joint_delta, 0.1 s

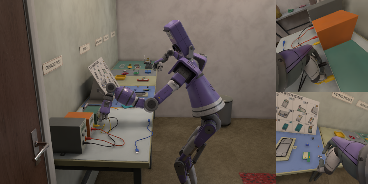R joints 133 98 -98 117 -93 62 -144, 431 -389 1101, 5 29 -95, 98 -18 0, 12, tips 17 28 107, 17 66 108, 6 43 74, -10 40 66. L joints 59 39 4 77 2 -106 91, 517 548 969, 30 -9 -95, 32 -93 19, 9, tips 17 -30 106, 18 -62 108, 7 -44 65, -10 -42 57. Torso joints 462. Base. Camera -331 1984 1667, 36 -89 -29, -93 -37 -2

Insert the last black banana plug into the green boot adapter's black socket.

R500500500500500500500499t500500499i500500500m500500500r500500500 L440503535575510499511499t500500501i499499500m500500506r500501506 B500500500
